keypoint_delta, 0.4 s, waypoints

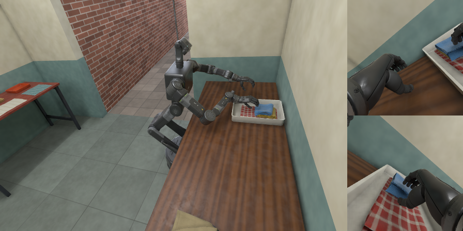R 546 925 1311, 62 77 -17, 73 -64 -24, 44, tips 15 17 125, 21 76 125, 4 77 125, -13 77 122, -28 79 109. L 568 873 1521, 46 87 -20, -82 50 27, 59, tips 15 -10 125, 21 -84 126, 4 -84 126, -13 -84 122, -27 -86 109. Base. Camera 986, -8 58 81, 99 13 0

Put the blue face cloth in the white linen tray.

R534501486515491497504493500t500500500i500499500m500500500l500500500 L500500500496502502504498499t500500500i500500500m500500500r500500500
